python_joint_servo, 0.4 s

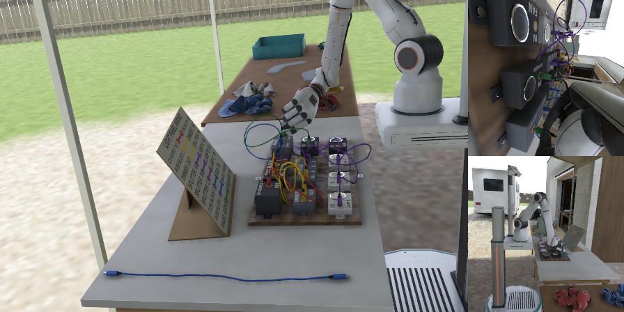R joints 42 34 129 57 78 107, 527 -92 82, 83 14 -55, -17 99 0, 0, tips 24 52 155, 26 78 157, 10 64 88, -15 61 79, -32 60 72. Torso joints 586. Base. Camera 337 1661 687, 20 -91 -36, -98 -17 -11
arm.servo_j([0.729, 0.598, 2.253, 0.991, 1.367, 1.874])
arm.gripper.move(0.000)
arm.move_thumb(0.024, 0.052, 0.155)
arm.move_index(0.026, 0.078, 0.157)
arm.move_middle(0.010, 0.064, 0.088)
arm.move_ring(-0.015, 0.061, 0.079)
arm.move_little(-0.032, 0.060, 0.072)
torso.move(0.586)
base.move(0.000, 0.000, 0.000)

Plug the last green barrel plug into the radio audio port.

arm.servo_j([0.728, 0.612, 2.250, 0.996, 1.363, 1.864])
arm.move_thumb(0.025, 0.063, 0.150)
arm.move_index(0.028, 0.067, 0.151)
arm.move_ring(-0.014, 0.061, 0.079)
arm.move_little(-0.031, 0.060, 0.072)
